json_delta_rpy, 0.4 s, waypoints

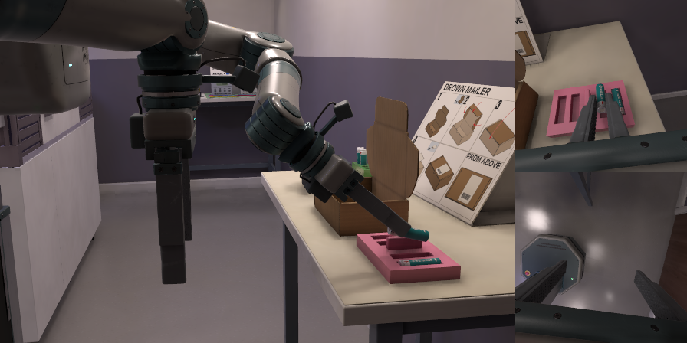R 322 -411 128, 0 0 -100, 0 -100 0, 128. L 654 -184 75, 76 4 -65, 5 -100 0, 17. Base. Camera 375 -1050 350, 6 98 -20, 100 -7 -2

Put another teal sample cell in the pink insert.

{"right": {"position": {"x": -0.2, "y": -0.6, "z": -0.2}}, "left": {"position": {"x": 0.5, "y": -0.7, "z": -3.6}, "rotation": {"roll": 0.0, "pitch": 0.1, "yaw": 0.0}, "grip": 0.00}, "base": {"forward": 0.0, "left": 0.1, "turn_left": 0.0}}
